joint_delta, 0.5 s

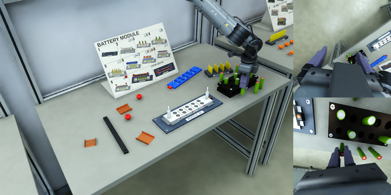R joints 10 54 -74 112 -40 -54 43, 165 -227 77, 0 0 -100, -95 33 0, 17. L joints 115 -8 -125 114 -46 8 -152, 318 -39 348, 0 0 -100, 0 -100 0, 94. Torso joints 710. Base. Camera 1215 -317 747, -75 -30 -59, -31 95 -8

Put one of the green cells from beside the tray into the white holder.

R542574580476406623558483 B500500500
